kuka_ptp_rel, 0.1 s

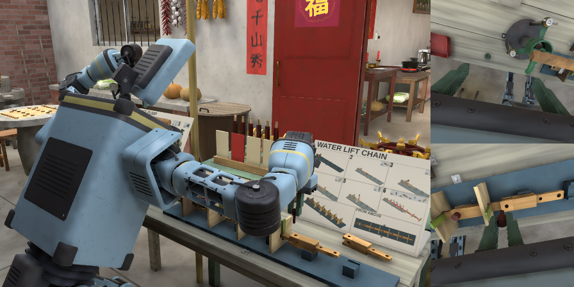R joints 140 102 -96 119 93 -101 16, 337 -518 134, 0 1 -100, 3 -100 -1, 15. L joints 160 54 -84 109 -55 115 -116, 389 270 367, 0 0 -100, 0 -100 0, 110. Torso joints 325. Base. Camera -585 -997 648, 73 62 -29, 64 -76 -2

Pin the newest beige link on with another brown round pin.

R: PTP_REL {A1 -0.78, A2 0.20, A3 -0.61, A4 0.11, A5 -0.69, A6 1.08, A7 0.33}
R: GRIP(0.0)
